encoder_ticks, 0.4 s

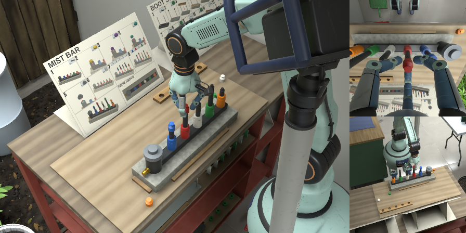R joints -3 6 117 0 54 -57, 373 25 210, -6 1 -100, 49 87 -2, 29, tips 0 -22 146, 20 11 146, -19 11 146. Torso joints 291. Base. Camera -176 682 1082, 46 -51 -73, -74 -67 0
2010,2117,3381,2053,2657,1396,29,0,-22,146,20,11,146,-19,11,146,291,0,0,2048

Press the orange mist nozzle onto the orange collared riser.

1960,2069,3345,2049,2742,1448,37,0,-27,147,23,13,147,-23,14,147,291,0,0,2048
